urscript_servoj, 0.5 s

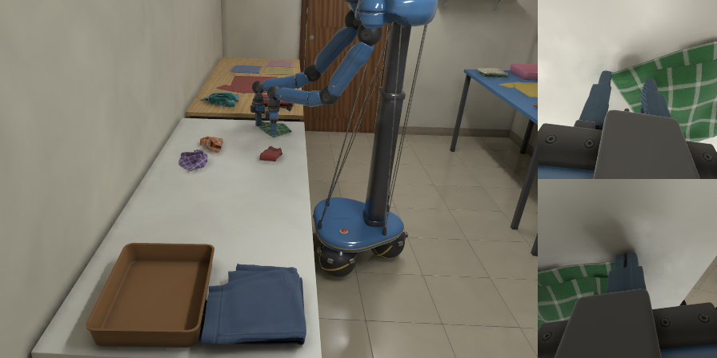R joints -4 31 51 0 -82 -20, 603 -175 13, -1 0 -100, 41 -91 0, 2. L joints -28 22 68 0 -90 30, 513 -12 30, 0 0 -100, 4 -100 0, 37. Torso joints 747. Base. Camera 515 2390 950, 1 -89 -45, -100 -2 2
servoj([-0.0768, 0.5362, 0.8936, -0.0002, -1.4357, -0.3433]) # right
rq_move(250) # right
servoj([-0.4830, 0.3906, 1.1834, 0.0010, -1.5772, 0.5227]) # left
rq_move(153) # left
set_torso([0.747])
set_base([0.000, 0.000, 0.0000])

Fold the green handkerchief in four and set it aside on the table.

servoj([-0.0762, 0.5384, 0.8858, 0.0004, -1.4320, -0.3447]) # right
rq_move(255) # right
servoj([-0.4857, 0.3835, 1.1654, 0.0008, -1.5524, 0.3571]) # left
set_base([0.000, 0.000, -0.0001])
